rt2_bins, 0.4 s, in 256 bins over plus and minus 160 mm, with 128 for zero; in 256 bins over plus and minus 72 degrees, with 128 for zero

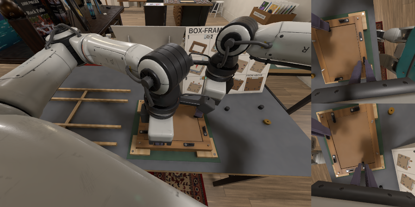R 440 -3 74, 1 0 -100, 100 8 1, 14. L 280 89 66, 0 1 -100, -92 -40 0, 14. Base. Camera 139 33 424, 58 28 -77, 44 -90 0

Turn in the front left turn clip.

0 128 127 128 128 129 62 226 126 121 118 128 128 128 226 128 128 128
